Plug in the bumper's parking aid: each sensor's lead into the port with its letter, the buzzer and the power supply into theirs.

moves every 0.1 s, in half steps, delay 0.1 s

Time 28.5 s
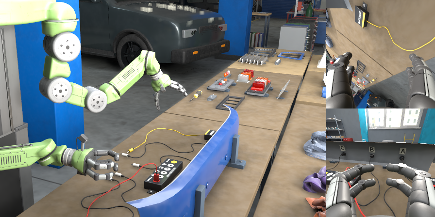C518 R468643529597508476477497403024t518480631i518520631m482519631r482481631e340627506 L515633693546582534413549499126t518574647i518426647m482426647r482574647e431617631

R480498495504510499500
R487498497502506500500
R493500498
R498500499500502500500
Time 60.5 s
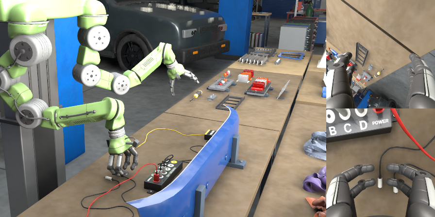C518 R472671572518598498451507413024t518480630i518520631m482520631r482480631e385618585 L534633756546582534413549499126t518574647i518426647m482426647r482574647e449615693

R506520499504500524500
R502524500501500514500
R498526499
R490518502
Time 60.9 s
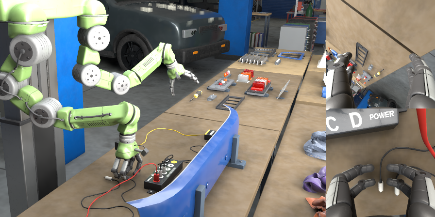C518 R473676572500600500450500413024t518480630i518520631m482520631r482480631e397617584 L534633756546582534413549499126t518574647i518426647m482426647r482574647e449615693

R487506505
R484500508
R482500509
R483500506
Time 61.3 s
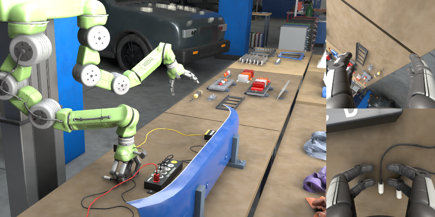C518 R471678573500600500450500413024t518480630i518520631m482520631r482481631e395618584 L534633756546582534413549499126t518574647i518426647m482426647r482574647e449615693

R483500506
hold
R494500501
Rr500499500
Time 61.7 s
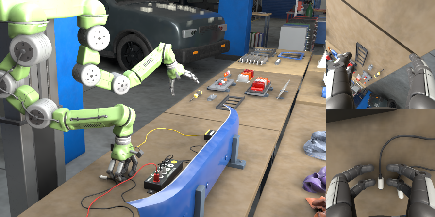C518 R468678575500600500450500413024t518480630i518520631m482520631r482481631e392618584 L534633756546582534413549499126t518574647i518426647m482426647r482574647e449615693

Rt500504500i500495500m500495500r500505500
hold
Rt500504500i500495500m500495500r500505500
Rt500503500i500495500m500495500r500505500
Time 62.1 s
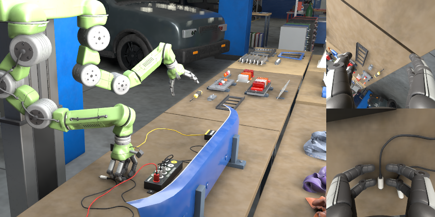C518 R468678575500600500450500413018t518483630i518517631m482517631r482484631e392618585 L534633756546582534413549499126t518574647i518426647m482426647r482574647e449615693

Rt500503500i500495500m500495500r500505500
Rt500503500i500495500m500495500r500505500
Rt500504500i500495500m500500499r500499500
Rt500504500i500495500m500500499r500499500
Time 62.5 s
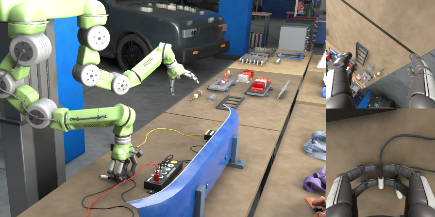C518 R468678575500600500450500413009t518487631i518511631m482513631r482488631e392618585 L534633756546582534413549499126t518574647i518426647m482426647r482574647e449615693

Rt500504500i500495500
Rt500504500i500495500
Rt500504500i500495500
Rt500504500i500495500
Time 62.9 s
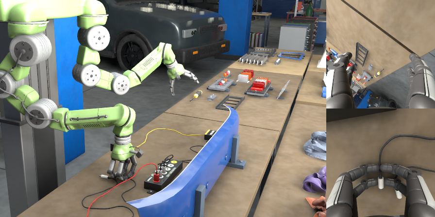C518 R468678575500600500450500413000t518491631i518507631m482514630r482487631e392618585 L534633756546582534413549499126t518574647i518426647m482426647r482574647e449615693

Rt500502499i500497499
Rt500509493i500485489m500486492r500515491
Rt500518485i500473476m500473481r500528479
Rt500524478i500466465m500467471r500534469
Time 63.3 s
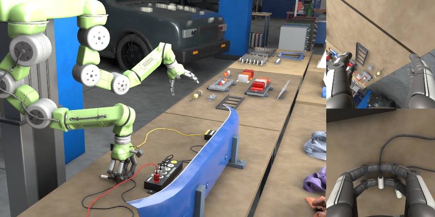C518 R468678575500600500450500413000t518492631i518506631m482512630r482488630e392618585 L534633756546582534413549499126t518574647i518426647m482426647r482574647e449615693

Ri500467467m500468473r500533471
Rt501521481i500469469
Rt501522482r500532473
hold
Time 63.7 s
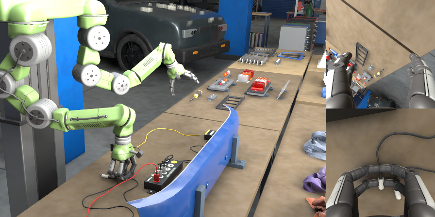C518 R468678575500600500450500413000t518494629i518503629m482511628r482490629e392618585 L534633756546582534413549499126t518574647i518426647m482426647r482574647e449615693

hold
R498482500498500499500
R500464502495502495500
R503454505487504489500
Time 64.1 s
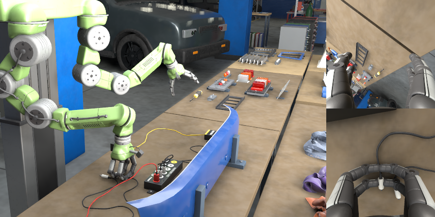C518 R468677575500600500450500413000t519494630i518504630m482511628r482490629e392618585 L534633756546582534413549499126t518574647i518426647m482426647r482574647e449615693

R504452509477508481500
R512450514468510473500
R521448517463512468500
R528452522462512464500
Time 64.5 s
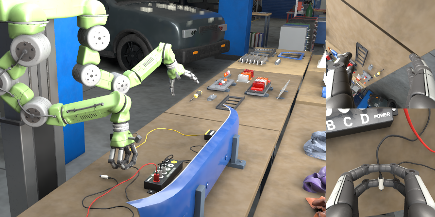C518 R471667576513598484445493417000t519494630i518504630m482511628r482490629e386617585 L534633756546582534413549499126t518574647i518426647m482426647r482574647e449615693

R534458522464512462500
R541466523463510460500
R545474522463508458500
R547480521465508457500
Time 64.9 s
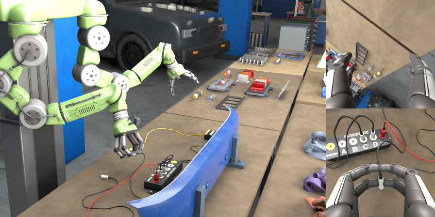C518 R479657580535582456435488425000t519494630i518504630m482511628r482490629e384619585 L534633756546582534413549499126t518574647i518426647m482426647r482574647e449615693

R550486518466508457500
R553490514466508457500
R554496509465506457500i500468468
R553502505464506455500
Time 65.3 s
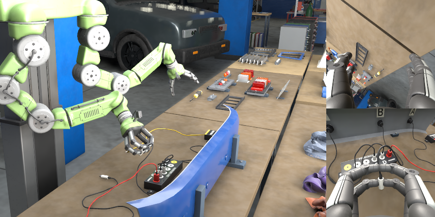C518 R491653584553554435427490432000t519494630i518504630m482511628r482490629e390624587 L534633756546582534413549499126t518574647i518426647m482426647r482574647e449615693

R551506499466504457500
R548508492469504460500
R542510485472504464500
R538510480478502470500
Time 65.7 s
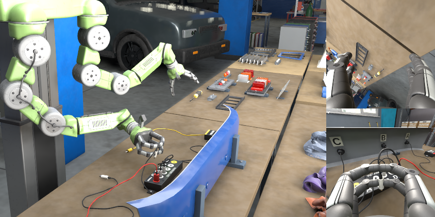C518 R502653584562518424423497437000t519494630i518504630m482511628r482490629e398629592 L534633756546582534413549499126t518574647i518426647m482426647r482574647e449615693

R535510477485500481500
R528510472491500490500
R522508474
R510504483
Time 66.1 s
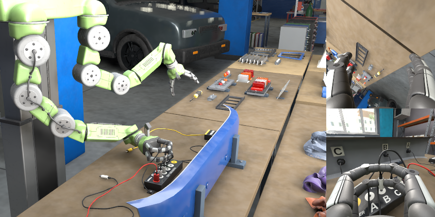C518 R511655579562499422422501438000t519494630i518504630m482511628r482490629e406631595 L534633756546582534413549499126t518574647i518426647m482426647r482574647e449615693

hold
R498500499
hold
R498500499
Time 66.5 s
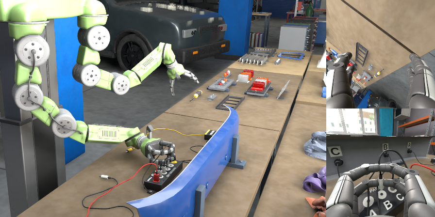C518 R512656577562499422422501438000t519494630i518504630m482511628r482490629e407631595 L534633756546582534413549499126t518574647i518426647m482426647r482574647e449615693

R496502499
R496506499501500498500
R496508499
R496508501499500496500
R498508500
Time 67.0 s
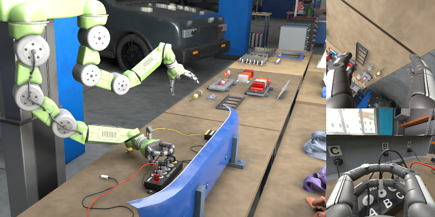C518 R512657577562499422422502438000t519494630i518504630m482511628r482490629e407631595 L534633756546582534413549499126t518574647i518426647m482426647r482574647e449615693

R498508499
R498510499
R498512499
R498512499
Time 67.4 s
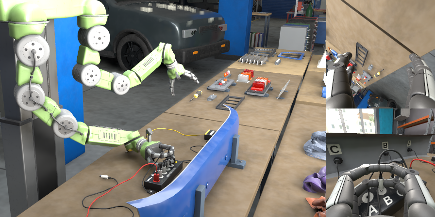C518 R512659577562497422422503438000t519494630i518504630m482511628r482490629e408632596 L534633756546582534413549499126t518574647i518426647m482426647r482574647e449615693

R496512499
R496516499
R498518499
R498522499500500502500
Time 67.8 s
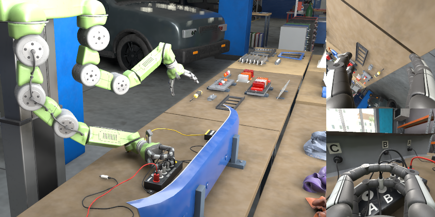C518 R512660577562497422422503438000t519494630i518504630m482511629r482490629e409632596 L534633756546582534413549499126t518574647i518426647m482426647r482574647e449615693

R498520499
R495522497
R495526497t499522481
R500500498
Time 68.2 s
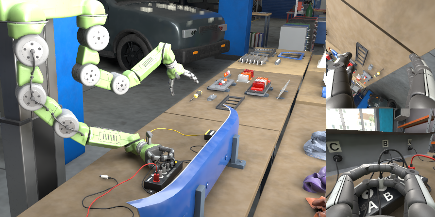C518 R512662577563497422422503437000t519494630i518504630m482512629r482490629e410632596 L533633756546582534413549499126t518574647i518426647m482426647r482574647e449615693

hold
hold
hold
hold
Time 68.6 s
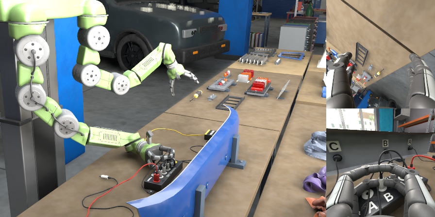C518 R512661577562498422422502438000t517494630i518504630m482512629r482491629e409632596 L534633756546582534413549499126t518574647i518426647m482426647r482574647e449615693

hold
R498500499500500500500
hold
hold
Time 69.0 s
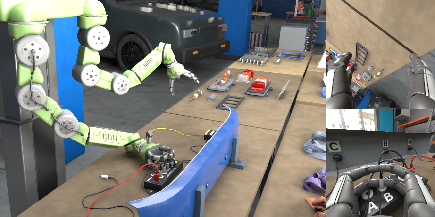C518 R512661577563498422422502437000t517494630i518504630m482512629r482490629e409632596 L534633756546582534413549499126t518574647i518426647m482426647r482574647e449615693

hold
R498498499
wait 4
Rt501518485i500473475m500472479r500527478
Rt501505494i500490490m500487492r500512492
Rt501491500i500510499m500503500r500495500
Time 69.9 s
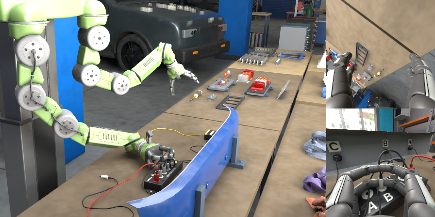C518 R512661577563498422422502437000t518493630i518504630m482512629r482490629e409632596 L534633756546582534413549499126t518574647i518426647m482426647r482574647e449615693

Rt500487501i500516501m500508502r500490502
Rt500487501i500517501m500509501r500490501
Rt500493501i500511502m500509502r500490501
Rt500498500i500504500m500503500
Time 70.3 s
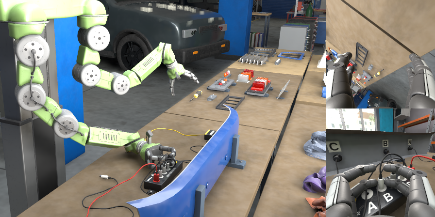C518 R512661577562498422422502437019t518482630i518516630m482517630r482483630e409632596 L534633756546582534413549499126t518574647i518426647m482426647r482574647e449615693

Rt500501500
Ri500499500m500498500
hold
Rr500500501
Rr500501501
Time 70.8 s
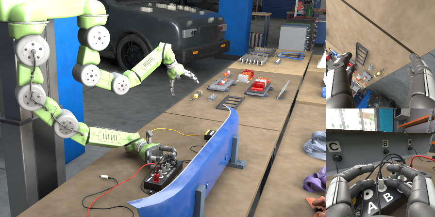C518 R512661577562498422422502437024t518480630i518520630m482520631r482477631e409632596 L534633756546582534413549499126t518574647i518426647m482426647r482574647e449615693

Rr500502500
R487498507502500501500r500502500
R471498517503500503500r500502500
R456496521506498507500r500502500
R449492517507494511500
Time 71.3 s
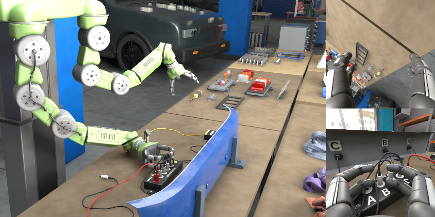C518 R509661580563500422422502437024t518480630i518520630m482519631r482479631e407632596 L534633756546582534413549499126t518574647i518426647m482426647r482574647e449615693

R442490508511490520500
R436488502516488529500
R427486496519484536500
R418488487522480540500
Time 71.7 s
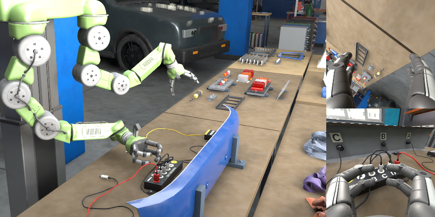C518 R496660582567519428428495431024t518480630i518520630m482519631r482480631e392631589 L534633756546582534413549499126t518574647i518426647m482426647r482574647e449615693

R413488481523478542500
R411490475523478544500e403464450
R412494470523478544500e406470464
R414498468523478544500e411474483
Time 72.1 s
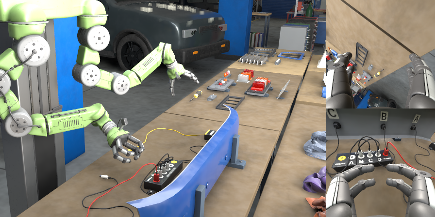C518 R478658578567552446443488418024t518480630i518520630m482519631r482480631e371624577 L534633756546582534413549499126t518574647i518426647m482426647r482574647e449615693

R419504467523478544500e418482510 Le500500500
R428508467525476541500
R441514471526476537500
R455516478524476531500
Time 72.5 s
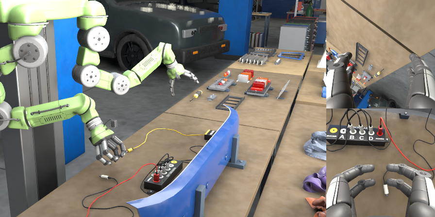C518 R462660572554578469463489408024t518480630i518520630m482519631r482480631e353619578 L534633756546582534413549499126t518574647i518426647m482426647r482574647e449616694

R472520486521478526500
R487520491519480520500
R494516493513486511500
hold
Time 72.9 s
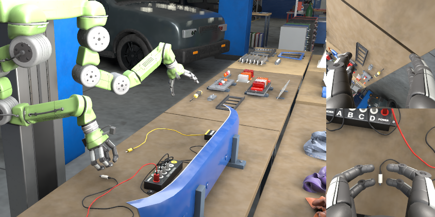C518 R457664571544589489478499402024t518480630i518520630m482519631r482480631e354618590 L534633756546582534413549499126t518574647i518426647m482426647r482574647e449615694

hold
hold
R500508500503502512500 Le497490497
R502518500506502523500e551510489 Le497488497
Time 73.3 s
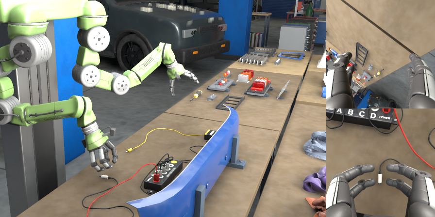C518 R456665570542590491479499402024t518480630i518520630m482519631r482480631e355618592 L534633756546582534413549499126t518574647i518426647m482426647r482574647e449615693

R504524499508504531500e566522485
R501528498509506535500e574524483
R503522497509506535500e577512485
R502522500508506533500
